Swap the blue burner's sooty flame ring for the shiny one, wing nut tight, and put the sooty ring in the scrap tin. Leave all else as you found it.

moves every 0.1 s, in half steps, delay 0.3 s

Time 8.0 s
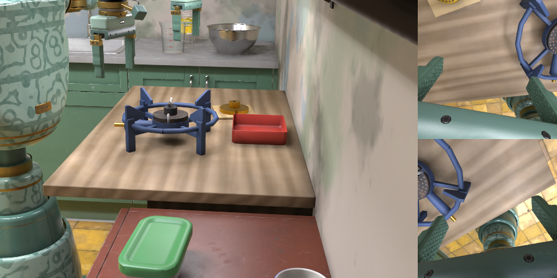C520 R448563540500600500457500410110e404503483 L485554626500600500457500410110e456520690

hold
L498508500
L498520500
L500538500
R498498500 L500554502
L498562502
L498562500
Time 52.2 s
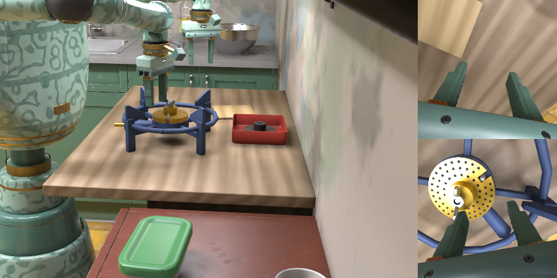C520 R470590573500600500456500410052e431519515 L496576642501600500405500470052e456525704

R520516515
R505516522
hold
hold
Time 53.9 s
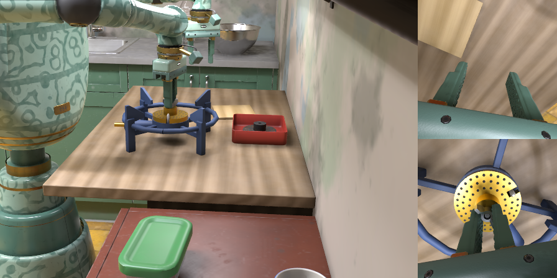C520 R477593576499600500462500408014e433522521 L496576643501600500405500470052e456525704

R500498500498582500500e500512500
R500498500500582500500
R500498500500580500500
R500498500500568500500
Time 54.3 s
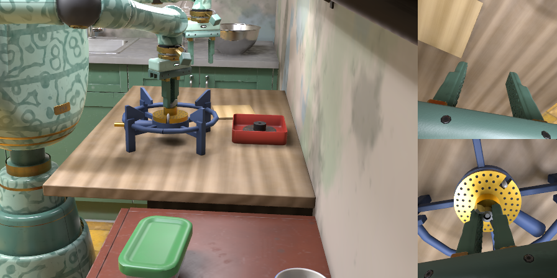C520 R477593576499600500423500437014e433523521 L496576643501600500405500470052e456525704

R500498500500556500500
R500498498500550500500
R500498498500550500500
R500498500500550500500
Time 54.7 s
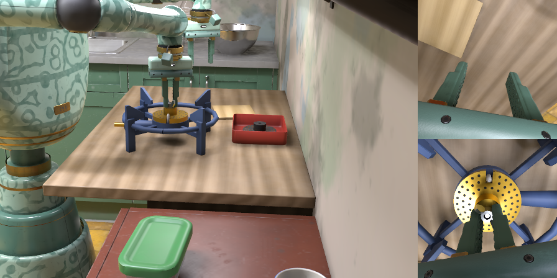C520 R477593576500600500401500485014e433525521 L496576643501600500405500470052e456525704

R500498500500550500500e500514500
R500498500500552502500
R500498500500546502500
R500498500500528500500
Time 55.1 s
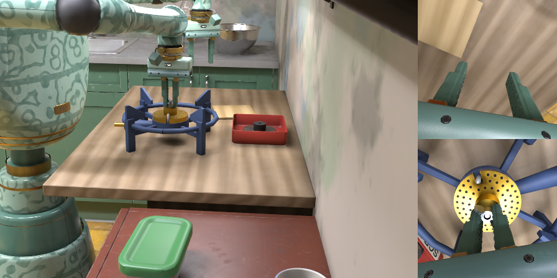C520 R477593576500600500403500524014e433527520 L496576643501600500405500470052e456525704

hold
R500498500500506500500
hold
R500498500500506500537
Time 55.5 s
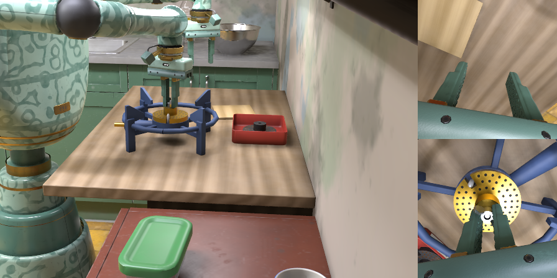C520 R477593576500600500409500542015e433528520 L496576643501600500405500470052e456525704

hold
hold
hold
R498496500500500500507
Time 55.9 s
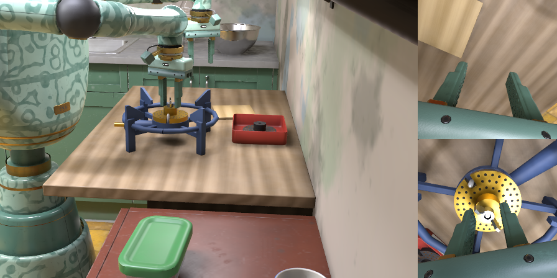C520 R477593576500600500410500544052e433528520 L496576643501600500405500470052e456525704

R498482500
R498464500500500500515
R496442500
R490428500500500500517
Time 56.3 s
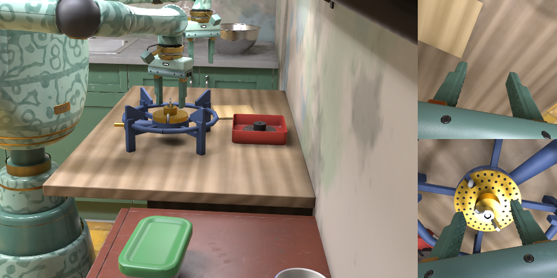C520 R477592576500600500410500544059e433528520 L496576643501600500405500470052e456525704

R474424501
R458432501500500500514
R444448502
R442464504498500502505
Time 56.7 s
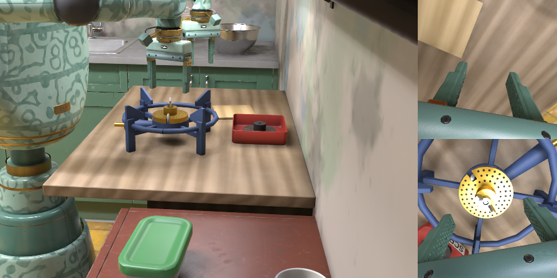C520 R476580576500600500410500544091e432521519 L496576643501600500405500470052e456525704

R452478501498500502500
R468486501
R484494500
hold
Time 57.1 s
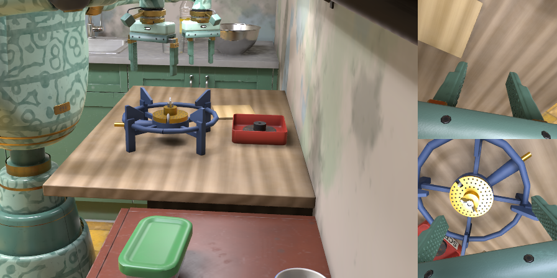C520 R464569577500600500410500544110e430513513 L496576643501600500405500470052e456525704

hold
hold
hold
hold
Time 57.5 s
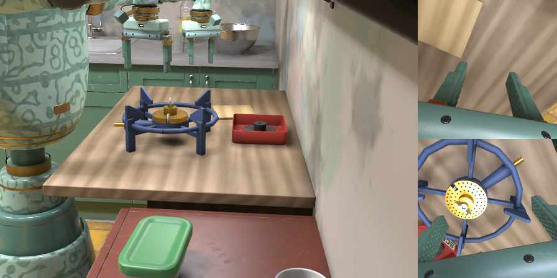C520 R462569577500600500410500545110e430512512 L496576643501600500405500470052e456525704

hold
hold
hold
hold
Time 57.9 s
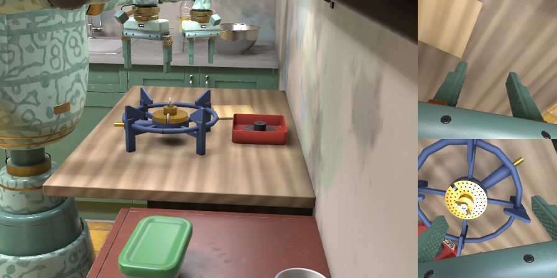C520 R462569577499600500410500545110e430512512 L496576643501600500405500470052e456525704

hold
hold
hold
hold
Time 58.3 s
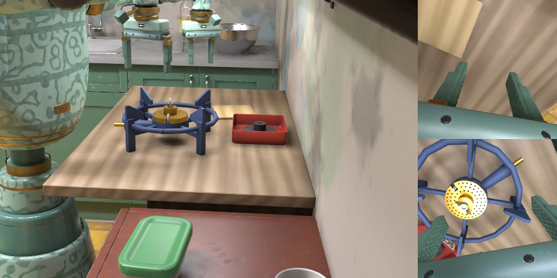C520 R462569577499600500410500545110e430512512 L496576643501600500405500470052e456525704

done
